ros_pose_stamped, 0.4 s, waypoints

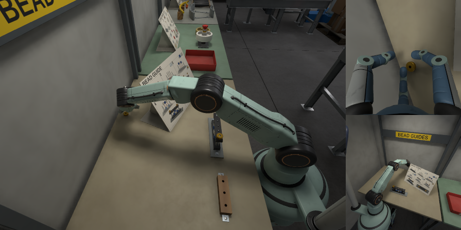R 667 -329 60, 25 -62 -74, -31 68 -67, 40, tips 0 -28 146, 25 13 146, -24 14 146. Base. Camera 381 372 703, 3 -70 -71, -100 -4 -1
pose: {position: {x: 0.6667, y: -0.3285, z: 0.0597}, orientation: {x: -0.193, y: 0.913, z: -0.353, w: 0.062}}
gripper: {position: 0.0400}
thumb: {thumb_x: 0.0000, thumb_y: -0.0282, thumb_z: 0.1461}
index: {index_x: 0.0247, index_y: 0.0133, index_z: 0.1459}
middle: {middle_x: -0.0241, middle_y: 0.0139, middle_z: 0.1463}
base: {forward: 0.0000, left: 0.0000, turn_left: 0.000}

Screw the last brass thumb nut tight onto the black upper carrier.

pose: {position: {x: 0.6660, y: -0.3269, z: 0.0506}, orientation: {x: -0.194, y: 0.913, z: -0.353, w: 0.062}}
gripper: {position: 0.0404}
thumb: {thumb_x: 0.0000, thumb_y: -0.0288, thumb_z: 0.1461}
index: {index_x: 0.0247, index_y: 0.0134, index_z: 0.1459}
base: {forward: -0.0001, left: 0.0001, turn_left: 0.000}
